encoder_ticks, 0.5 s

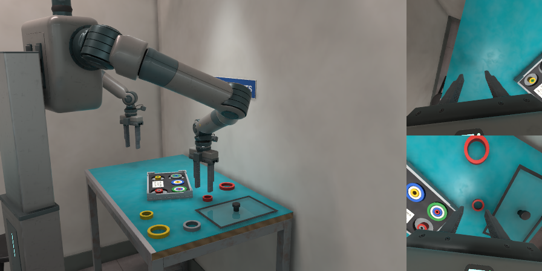R joints 64 34 -103 98 -117 67 -112, 527 -170 60, 0 0 -100, 7 -100 0, 64. L joints 85 57 -123 98 81 -53 59, 542 421 129, 0 0 -100, 26 -97 0, 64. Torso joints 918. Camera -436 -1243 612, 65 73 -22, 74 -67 -1
2778,2435,875,3166,712,2812,776,64,3018,2698,643,3160,2968,1443,2723,64,918

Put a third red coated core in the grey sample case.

2774,2439,875,3137,715,2796,751,64,3018,2698,643,3160,2968,1443,2723,64,918
